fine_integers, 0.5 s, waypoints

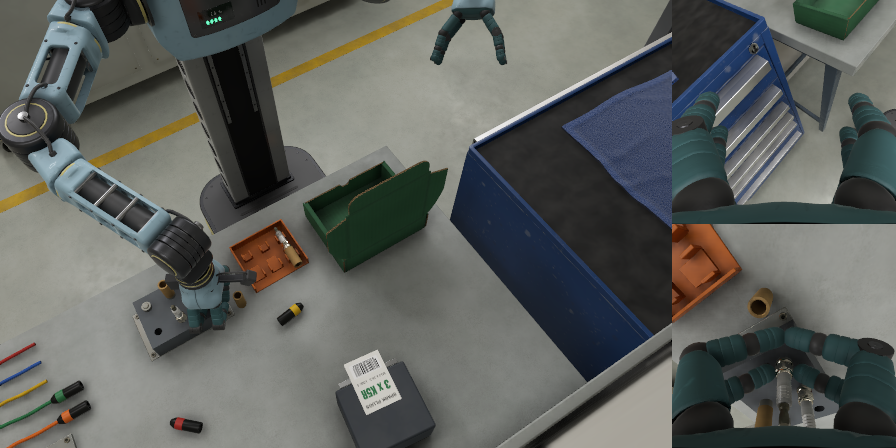R 569 -294 42, 0 0 -100, 87 -50 0, 0, tips 19 -6 110, 19 7 109, -19 16 109, -19 -16 109. L 391 380 140, 63 -49 -60, -73 -65 -22, 112, tips 19 66 131, 19 -66 131, -19 -66 131, -19 66 131. Base. Camera 1015 -265 935, -46 23 -86, 51 86 -5
56862,-29436,4192,-27136,-15756,-21,0,1857,-617,10964,1857,747,10949,-1857,1555,10905,-1857,-1550,10916,39106,37995,13976,23766,-12214,13052,11170,1856,6612,13103,1857,-6615,13100,-1857,-6615,13100,-1857,6616,13100,0,0,0

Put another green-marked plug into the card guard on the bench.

56872,-29435,6818,-27136,-15755,-21,0,1857,-518,10764,1857,684,10761,-1857,1155,10705,-1857,-1150,10716,39092,37989,13982,23760,-12208,13056,11170,1856,6612,13103,1857,-6616,13100,-1857,-6616,13100,-1857,6616,13100,-1,-2,0
